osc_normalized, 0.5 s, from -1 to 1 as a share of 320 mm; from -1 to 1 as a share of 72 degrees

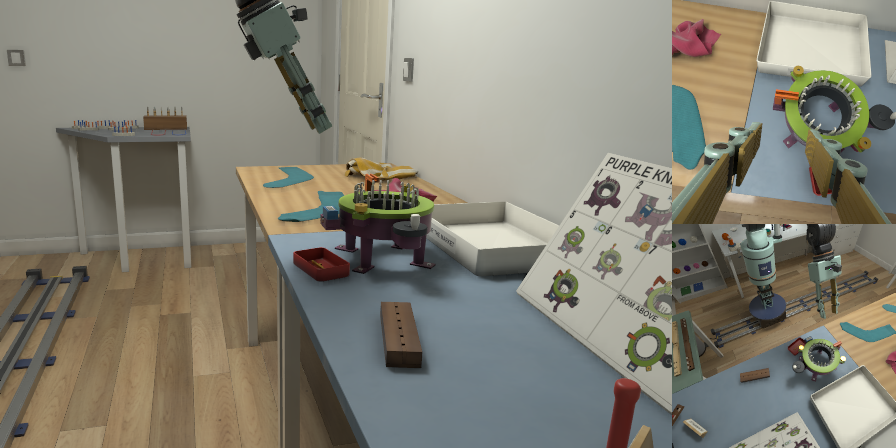R 983 26 1052, 49 0 -87, 0 -100 0, 60. Camera 707 -1201 1177, 25 93 -28, 97 -25 2

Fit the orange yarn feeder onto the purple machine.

done
